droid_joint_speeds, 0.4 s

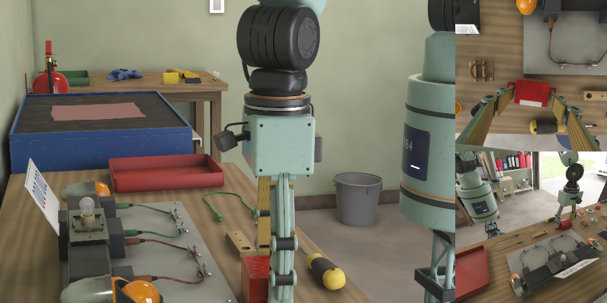R joints -42 54 94 0 31 -132, 649 563 38, 0 0 -100, -10 -99 0, 96. Torso joints 265. Camera 909 1420 434, -21 -95 -23, -98 22 0

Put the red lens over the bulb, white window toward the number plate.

[0.00, 0.00, 0.00, 0.00, 0.00, -0.02, 0.56, 0.000]
